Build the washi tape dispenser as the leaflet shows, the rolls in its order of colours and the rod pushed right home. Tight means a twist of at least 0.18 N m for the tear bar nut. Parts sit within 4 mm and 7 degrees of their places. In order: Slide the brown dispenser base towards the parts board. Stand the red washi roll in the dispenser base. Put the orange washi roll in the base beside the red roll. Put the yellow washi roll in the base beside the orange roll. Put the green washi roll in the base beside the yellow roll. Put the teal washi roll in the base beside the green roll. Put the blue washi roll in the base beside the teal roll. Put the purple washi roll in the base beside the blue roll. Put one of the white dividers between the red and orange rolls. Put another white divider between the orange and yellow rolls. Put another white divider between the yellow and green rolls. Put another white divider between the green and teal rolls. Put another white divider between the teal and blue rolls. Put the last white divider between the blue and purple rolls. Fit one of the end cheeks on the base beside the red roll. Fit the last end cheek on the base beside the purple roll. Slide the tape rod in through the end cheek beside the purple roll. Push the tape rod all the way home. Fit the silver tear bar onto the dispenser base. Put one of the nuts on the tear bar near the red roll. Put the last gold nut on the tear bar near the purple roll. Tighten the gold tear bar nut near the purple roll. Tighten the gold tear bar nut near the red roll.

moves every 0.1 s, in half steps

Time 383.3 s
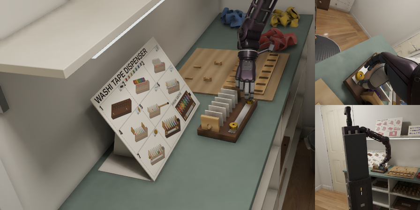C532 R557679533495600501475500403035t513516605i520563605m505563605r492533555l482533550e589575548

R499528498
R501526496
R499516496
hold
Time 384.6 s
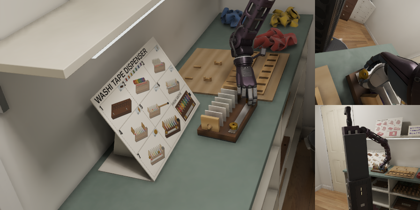C532 R557684533495600500507500400032t513517605i520562605m505561605r492533555l482533550e584581543

R500498498500442500500
R500498498500430500500
R498498500500452498500
hold
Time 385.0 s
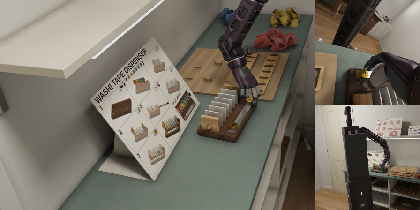C532 R557684533496600498543500410032t513517605i520562605m505561605r492533555l482533550e576583541

hold
hold
hold
hold
R501500494
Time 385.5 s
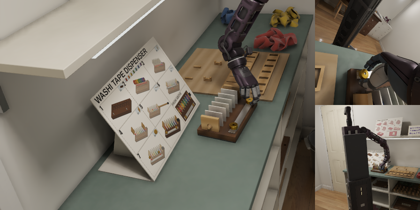C532 R557684533496600498543500410032t513517605i520562605m505561605r492533555l482533550e576583540

hold
hold
R500498498
hold
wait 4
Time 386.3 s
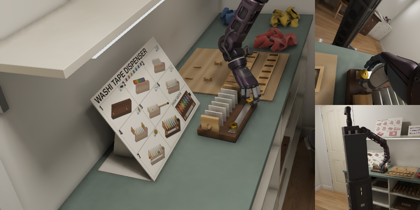C532 R557684532496600498543500410032t513517605i520562605m505561605r492533555l482533550e576583540

R500498500496500499500t500512500i500489500m500488500
R498498501494500499500
R498498500496500499500t500506500i500494500m500495500
Rt501509497i499498499m500498498r500501499l500500499
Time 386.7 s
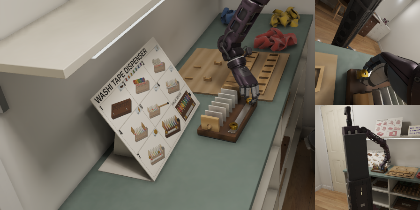C532 R557684533497600495543497410021t513522606i520556606m505555606r492533555l482533550e576584539

Rt502522491i498491496m499492494r500500498l500500498
Rt504532484i498485494m499485492r500500497
Rt503530486l501500498
Rt503531486i498483494m500484493r500500498l501501498
Ri497483494r500500498
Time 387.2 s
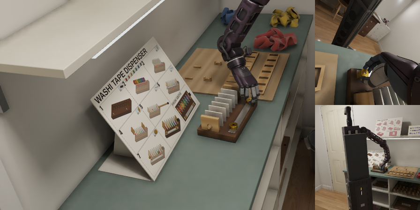C532 R557684533497600495543497410017t513525604i521555605m505554605r492534552l483534547e576584539

Rr500500498l500500498
R501498496500496500500
R501498496500480500500t504531485r500500498l500500498
R500498498500462500500
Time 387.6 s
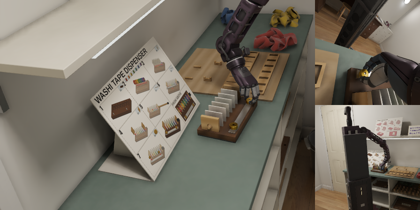C532 R557684533497600495549497413018t514525604i520555605m506554605r492533550l482533545e575585539

R500498498500450500500
R500498498500444500500t500531485m499486493r499501498l500501499
R502498499500442498500
R502496500500440498500
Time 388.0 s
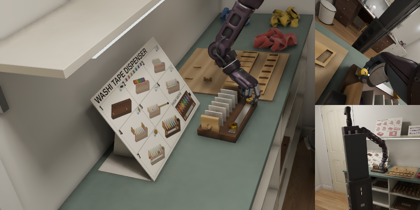C532 R556684532500600494582496443017t519525604i520556605m505552604r491534548l482535544e570585536

R502496500500442500500t494530486m500487494r500501499l500501499
R502498500502442500500
R502498499502442500500
R501498496500442500500
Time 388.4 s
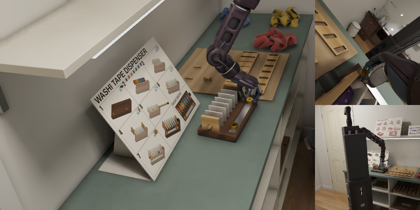C532 R557684533503600495599497483017t513525604i520556605m505554605r492535547l482535543e566584535

R499498496500442500500
R499498496500442500500
R499498496500442500500
R499498496500442500500m499484492r500501500
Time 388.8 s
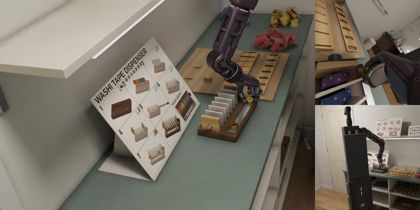C532 R557684533505600496596496527017t511526604i520556605m505555605r492535547l482535543e563583534

R499498496500442500500
R499498496500448500500
R501498496500470500500
R501498496500490500500
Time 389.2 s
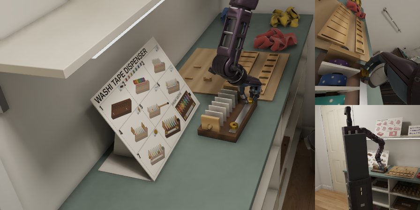C532 R557684533506600498584496555017t511526604i520556605m503554605r492536547l482535543e562583534

hold
hold
R499498496500516500500
R499498496500530500500
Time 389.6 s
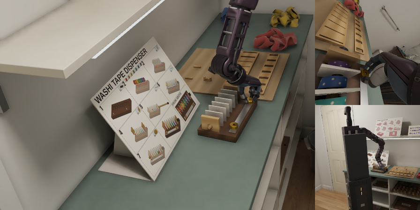C532 R557684533506600498587496549017t510526604i520556605m503555605r492536547l482535543e562583534

R501498496500536500500
R501498496500538502500
R501498496500538502500
R501498496500536500500
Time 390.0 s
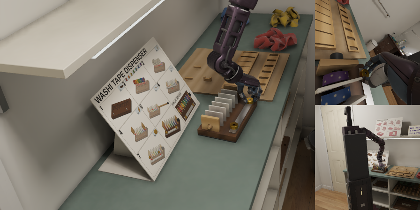C532 R557684533504600496597497523017t510526604i520555605m503555605r492536547l482535543e563583534

R501498494500536500500t504529487i497482494m501483492
R501498494500538500500
R501498496500538500500
R499498496500538500500
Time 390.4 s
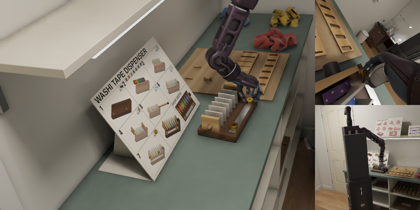C532 R557684533503600495600496496017t510525604i520555605m503554605r492536547l482535543e564584534

R500498494500536500500
R500498494500536502500
R500498494500538502500
R499498496500538500500t505530486i497482493m502484492
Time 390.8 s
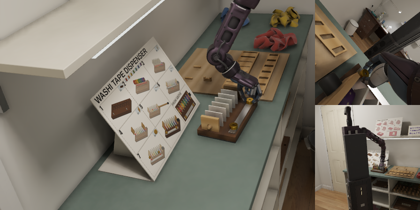C532 R557684533502600495595497470017t510525604i520555605m503554605r492536547l482535543e566584535

R499498498500538500500
R499498498500536500500
R500498498500536500500
R500498498500536502500
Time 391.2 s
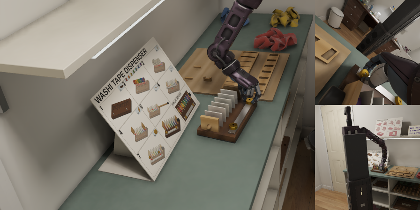C532 R557684533501600494585496448017t510525604i519555605m506555605r492536547l482535543e568585536

R500498498500536502500
R500498498500536500500
R500498498500538500500
R500498498500538500500t508530486i498483493
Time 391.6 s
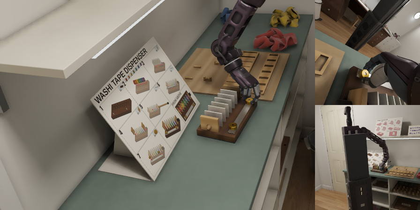C532 R557684533498600494565496424017t508525604i519555605m506555605r492536547l482535543e571585537

R500498498500536500500
R500498498500534500500
R500498498502536500500
R502496499502534500500t510531486m498484493e528500511
